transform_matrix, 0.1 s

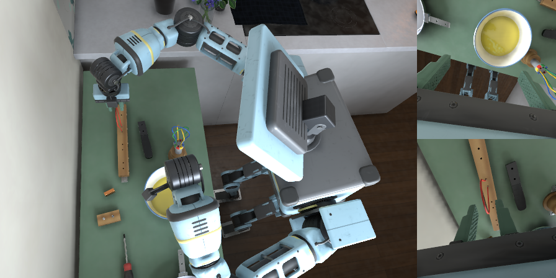R 580 -321 1021, 1 0 -100, -100 10 -1, 29. L 428 57 1141, 0 0 -100, 0 -100 0, 110. Base. Camera 503 243 1987, -22 -36 -91, -96 22 14
right matrix: -0.096 -0.995 0.007 0.580 -0.995 0.096 -0.003 -0.321 0.002 -0.007 -1.000 1.021; gripper: 0.029
left matrix: 1.000 0.000 0.001 0.428 0.000 -1.000 -0.004 0.057 0.001 0.004 -1.000 1.141; gripper: 0.110
base: 0.000 0.000 0.000

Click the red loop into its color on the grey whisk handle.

right matrix: -0.096 -0.995 0.008 0.580 -0.995 0.096 -0.003 -0.320 0.002 -0.008 -1.000 1.005
